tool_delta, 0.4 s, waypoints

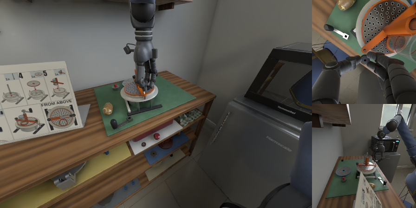R -44 220 428, -1 100 0, 38 0 92, 14, tips 0 -19 175, 15 17 177, -15 19 178. Base. Camera 387, 0 61 80, 100 0 0

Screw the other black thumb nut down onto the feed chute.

R505499502500500500486t500512495i500492497m500487495 B500500500
